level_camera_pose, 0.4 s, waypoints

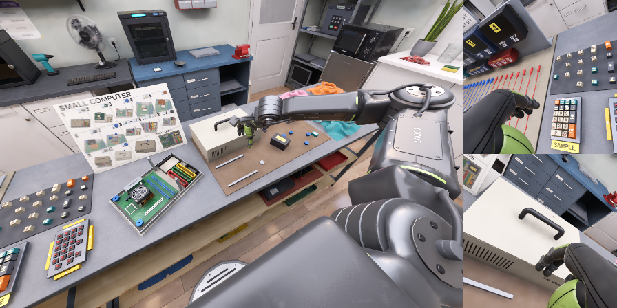R 58 435 475, 0 100 0, -35 0 94, 67, tips 15 6 124, 24 88 126, 6 88 126, -10 40 66, -22 39 60. L -568 354 -11, 0 100 0, 89 0 -46, 96, tips 15 12 123, 21 -106 124, 4 -106 125, -13 -107 122, -28 -104 102. Base. Head -28 48. Camera 574, 0 74 67, 100 0 0
R515609369500600500465500594067t500500500i500500500m500500500r500500500l500500500 L358588247500600500589500454096t500500500i500500500m500500500r500500500l500500500 B500500500 E500500

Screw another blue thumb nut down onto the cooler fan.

R519610372500600500468500595049t500511500i500490500m500489500 L358589247
